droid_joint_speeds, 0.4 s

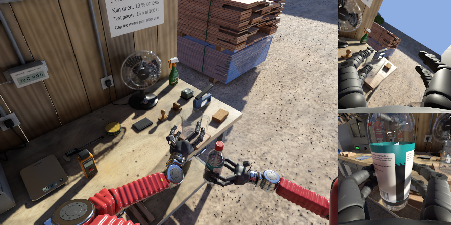R joints 38 19 -65 87 134 -19 -2, 490 164 1006, 23 97 0, 97 -23 -1, 64, tips 18 -42 146, 18 38 146, -18 39 146, -18 -41 146. L joints 72 80 -95 129 -45 -41 -119, 553 292 1193, 95 -28 9, -29 -82 50, 100, tips 18 58 146, 18 -58 147, -18 -58 147, -18 58 147. Torso joints 533. Camera -101 345 1822, 77 3 -64, 5 -100 0

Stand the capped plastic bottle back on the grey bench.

[0.00, 0.00, 0.00, 0.00, 0.00, 0.00, 0.00, 0.61, 0.000, 0.000, 0.000, 0.000, 0.000, 0.000, 0.000, 0.000, 0.000, 0.000, 0.000, 0.000, -0.33, 0.22, -0.13, -0.03, -1.77, 0.32, 0.66, 0.21, 0.000, 0.000, 0.000, 0.000, 0.000, 0.000, 0.000, 0.000, 0.000, 0.000, 0.000, 0.000, 0.000]
